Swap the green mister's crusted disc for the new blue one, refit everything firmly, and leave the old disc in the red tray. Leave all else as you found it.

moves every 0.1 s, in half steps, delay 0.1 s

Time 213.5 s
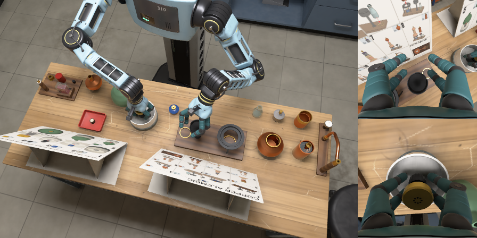C567 R444785380499600500402499522038t519473631i519527631m481527631r481473631e389725432 L498752347458579455427500568042t519529631i519471631m481470631r481530631e562759412

R499498504500348500500
R499498504500348500500
R498498502500348500500
R498498502500350500500
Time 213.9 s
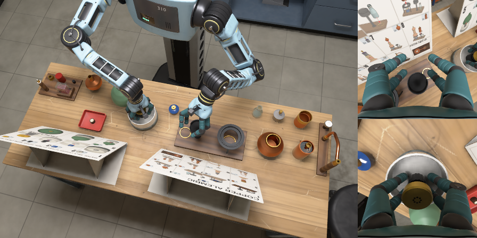C567 R444785380499600500419499441038t519473631i519527631m481527631r481473631e388723432 L498752347458579455427500568042t519529631i519471631m481470631r481530631e562759412

R500500502500350500500
R500498502500348500500
R498498502502370500500
R498498502502414500500
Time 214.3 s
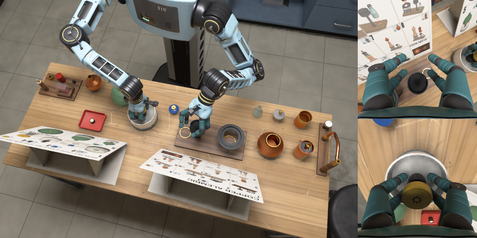C567 R444785380500600499489499401038t519473631i519527631m481527631r481473631e388720431 L498752347458579455427500568042t519529631i519471631m481470631r481530631e562759412

R498500502500456500500
hold
hold
R500498502
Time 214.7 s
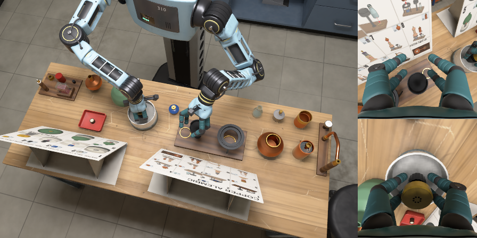C567 R444785380500600500517500401038t519473631i519527631m481527631r481473631e388720431 L498752347458579455427500568042t519529631i519471631m481470631r481530631e562759412

hold
Rt500504500i500496500m500495500r500505500
R498498502500502500500
R498498502500504500500t500504500
Rt500504500i500496500m500495500r500505500
